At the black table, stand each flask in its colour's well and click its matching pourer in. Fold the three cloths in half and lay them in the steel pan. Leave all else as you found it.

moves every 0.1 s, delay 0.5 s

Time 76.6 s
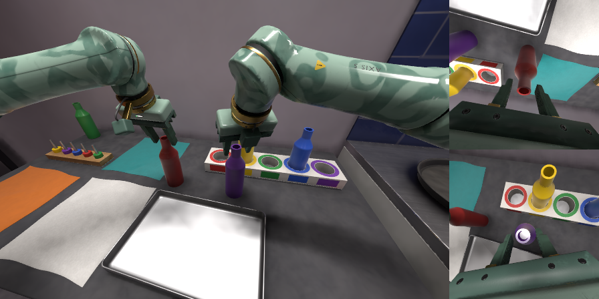C534 R512561330491591541597499524047e584522282 L463560341508594533403500524047e395524291

hold
R500499499500500500460 L499500500500500500460
R500499499500500500460 L499500499500500500460
R500499499500500500460 L500499499500500500468
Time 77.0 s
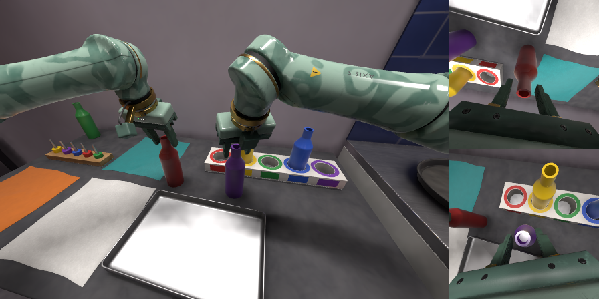C534 R512562331491591541597499524047e584523283 L463561341508594533403500524047e395525291

hold
hold
R500499500500500500460
R500500500500500500490
R500500499500500500490
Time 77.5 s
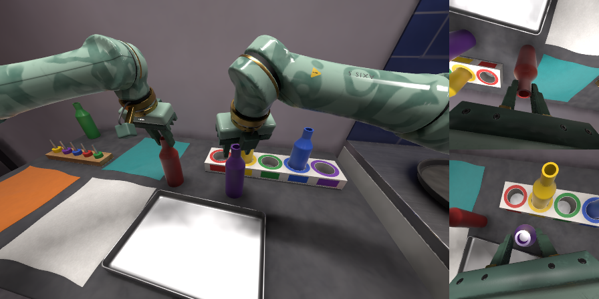C534 R512562331491591541597499524047e584523283 L463561341508594533403500524025e395525291

R500500499500500500490
hold
hold
hold
